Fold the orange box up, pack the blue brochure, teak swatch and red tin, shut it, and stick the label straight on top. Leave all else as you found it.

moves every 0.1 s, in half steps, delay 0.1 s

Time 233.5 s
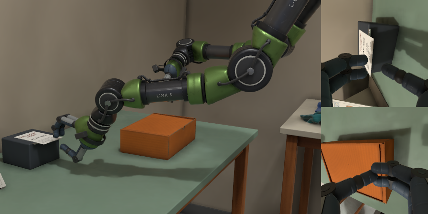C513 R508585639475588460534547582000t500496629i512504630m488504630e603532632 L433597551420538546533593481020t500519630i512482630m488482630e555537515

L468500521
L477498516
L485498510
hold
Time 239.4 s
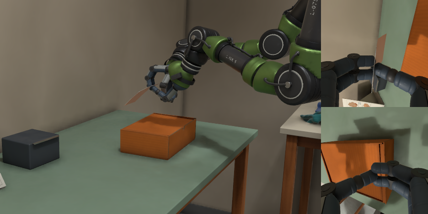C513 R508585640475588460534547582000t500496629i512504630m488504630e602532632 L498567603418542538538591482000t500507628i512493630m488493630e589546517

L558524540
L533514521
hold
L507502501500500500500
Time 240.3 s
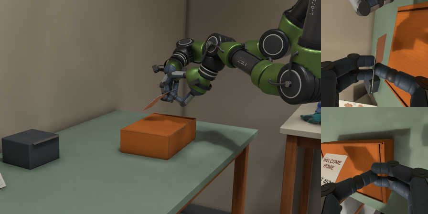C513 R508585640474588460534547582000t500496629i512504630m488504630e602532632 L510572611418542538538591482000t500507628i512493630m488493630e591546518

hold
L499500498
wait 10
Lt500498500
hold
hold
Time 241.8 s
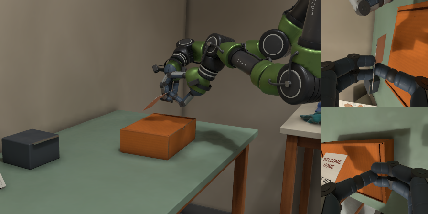C513 R508585640475588460534547582000t500496629i512504630m488504630e602532632 L509572611418542538538591482000t500507629i512493630m488493630e591546518

hold
hold
Lt500496499i500504498
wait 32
Lt500497498i500505497
hold
hold
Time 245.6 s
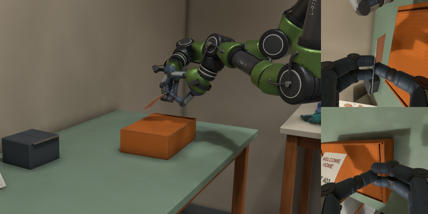C513 R508585640475588460534547582000t500496629i512504630m488504630e602532632 L509572611418542538538591482000t500506630i512493630m488493630e591546518

hold
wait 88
L501502497
L503518496
L504536496500498500500
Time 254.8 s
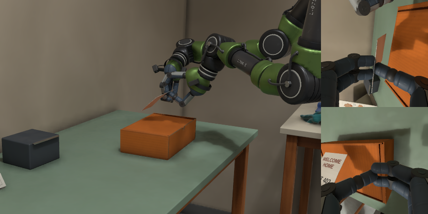C513 R508585640475588460534547582000t500496629i512504630m488504630e602532632 L509572611418542538538591482000t500507629i512493630m488493630e591546518

R500500496 L506546495499498498500
R496500487 L508548494498498496500
R486506462 L510542493499500494500
R478510437 L513536494497500490500
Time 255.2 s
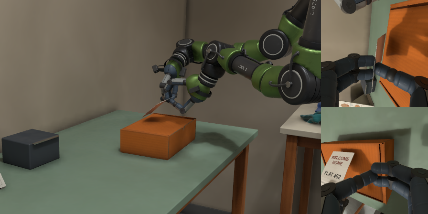C513 R508585639474588460534547582000t500496629i512504630m488504630e602532632 L510579610418543537539590482000t500507629i512493630m488493630e591546518

R471514419500498500500 L514530493496500487500
R467514411 L514528493492500484500
R463514409500498500500 L514526493490500480500
R464516411 L513526494490500476500
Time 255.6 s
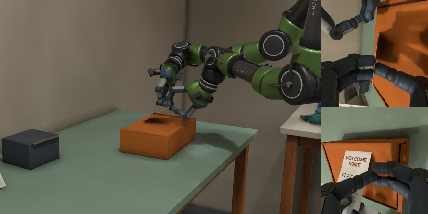C513 R504587628475588460533547582000t500496629i512504630m488504630e601532628 L512585609420549536545587480000t500507629i512493630m488493630e591546518

R467516416 L511524495488500472500
R472520427 L511522495488500472500
R482526446 L507518496489500474500
R489530465 L507514496492500479500
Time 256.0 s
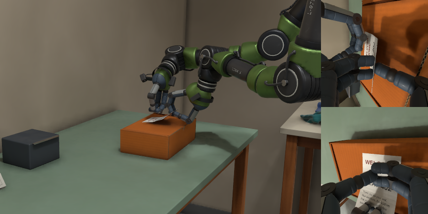C513 R498590615476588460533547582000t500496629i512504630m488504630e598532624 L514589609428562532556579475000t500507629i512493630m488493630e589545521

R496532484 L504510498494500487500
R501530493 L504504498496500493500
R501522497
hold
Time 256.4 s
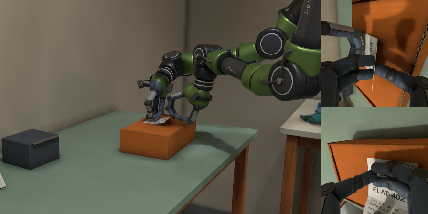C513 R496595611475588459533547582000t500496629i512504630m488503629e595530623 L515592608434569530563572472000t500507629i512493630m488493630e587545524

L500500500
R503516496 Lt500495497
hold
Rm500503502
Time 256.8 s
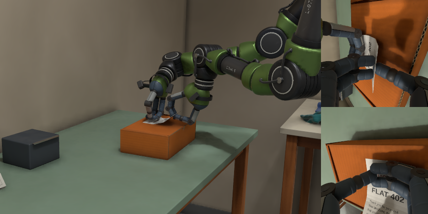C513 R496595611475588460533546582000t500495629i512503629m488502629e595530623 L515592608435570530564572472000t500507630i512493630m488493630e586545524

Rt500501500
hold
hold
Rt500500499
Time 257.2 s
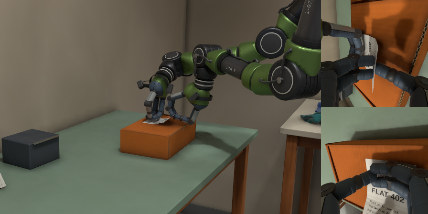C513 R496595611475589461533546582000t500495629i512502629m488502629e595530623 L515592608434570530564572472000t500507630i512493630m488493630e586545524

Ri500502501 L499500498
hold
Ri500501500m500503501
Ri500501501
L500500500
Rm500504502
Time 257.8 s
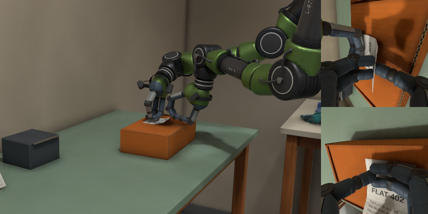C513 R496595611475589461533546582000t500494628i512502629m488501628e595530623 L515592608434570530564572472000t500507629i512493630m488493630e586545524

hold
Lt500498499i500502499m500502500
Lt500500501i500501500m500501500
Lt500502500i500498500m500498500
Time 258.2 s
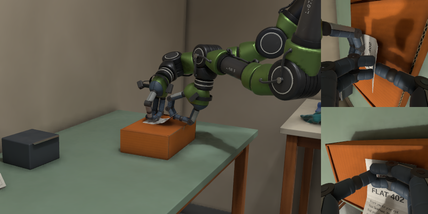C513 R496595611475589461533546582000t500494628i512502629m488501628e595530623 L515592608434570529564572472000t500507629i512493630m488493630e586545524

Lt500503500i500497500m500497500
Lt500504499i500496499m500495499
Lt500507500i500495500m500495500
Ri500502501 Lt500507499
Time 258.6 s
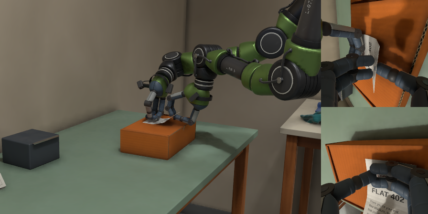C513 R496595611475589461533546582000t500494628i512502629m488501628e595530623 L515592608435570530564572472001t500509630i512491630m488490630e586545524

Rt500500499m500505503 Lt500506500
L499500498
hold
L499498498
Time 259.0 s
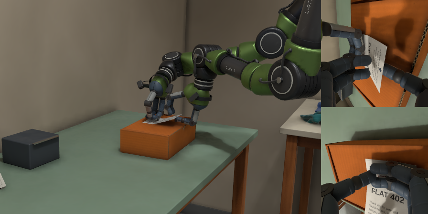C513 R496595611475589461533546582000t500494628i512502629m488502628e595530622 L515592608435570530564572472012t500517630i512487631m488487630e586545524

L499494498
L503492496t500499499
L509492496
L514496493t500498499
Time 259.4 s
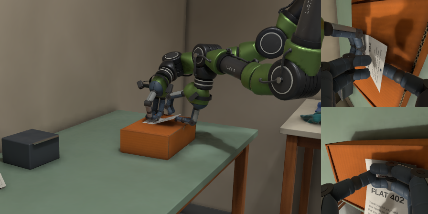C513 R496595611475589461533546582000t500494627i512502629m488501628e595530622 L514591608434569530564572472013t500517630i512487631m488487630e586545524

L520498490
L529498486t500497498
Ri500502501 L542498481t500497498
L546498479
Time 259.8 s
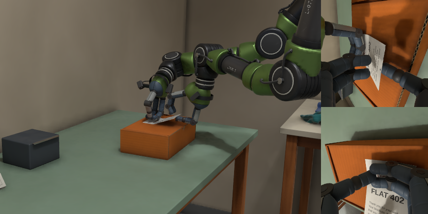C513 R496595611475589461533546582000t500494627i512502628m488501628e595530622 L516591608434569530564572472012t500516631i512487631m488487630e587545523

Rt500500501m500506503 L535498485t500497497
L521498489
Ri500501501
Rt500499500
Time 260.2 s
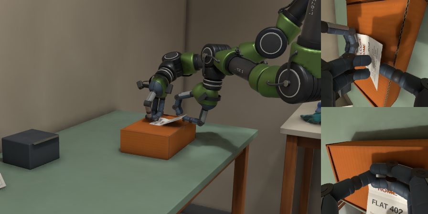C513 R496595611475588461533546582000t500493628i512502629m488501627e595530622 L521591605434569529564572472010t500514629i512487631m488487630e590546519

hold
hold
L526494485
R505510497 L550488466t500500499
